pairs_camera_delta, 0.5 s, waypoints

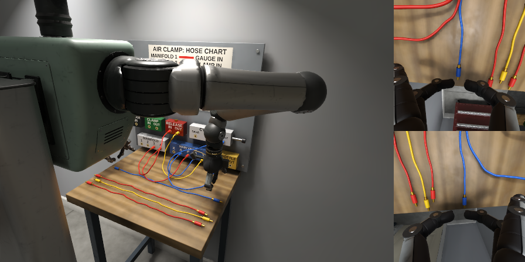R 61 216 853, -1 91 42, 38 -39 84, 16, tips 0 -18 129, 23 98 133, 0 16 130, -23 99 132. L -399 142 1072, -2 91 41, -42 37 -83, 16, tips 0 18 129, 23 -102 130, 0 -16 131, -23 -100 131. Base. Camera 604, 3 -93 -37

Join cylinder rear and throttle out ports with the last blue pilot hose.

R: position x=+12 y=+38 z=+23 rotation rx=-0.7 ry=+4.1 rz=+2.1 thumb thumb_x=+0 thumb_y=+0 thumb_z=+0 index index_x=+0 index_y=+4 index_z=-4 middle middle_x=+0 middle_y=+0 middle_z=+0 ring ring_x=+0 ring_y=+3 ring_z=-3 | L: position x=+2 y=+14 z=+12 rotation rx=+0.3 ry=-0.1 rz=-0.2 grip=-1 thumb thumb_x=+0 thumb_y=+0 thumb_z=+0 index index_x=+0 index_y=-1 index_z=-1 middle middle_x=+0 middle_y=+0 middle_z=+0 ring ring_x=+0 ring_y=-3 ring_z=-3
